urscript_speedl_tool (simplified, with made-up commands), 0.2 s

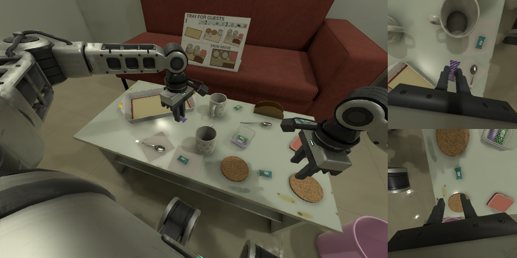R 285 373 194, 0 100 0, 18 0 98, 38. L -52 376 400, -1 100 0, -57 0 -82, 17. Base. Head 28 48. Camera 500, 0 74 67, 100 0 0

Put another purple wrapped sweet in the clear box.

right: speedl(in_tool([0.000, 0.000, 0.000, 0.00, 0.00, 0.00]), a=5)
right: rq_move(167)
left: speedl(in_tool([0.265, -0.153, -0.008, 0.01, 0.02, 0.16]), a=5)
left: rq_move(229)
set_base([0.000, 0.000, 0.00])
set_head([0.00, 0.00])
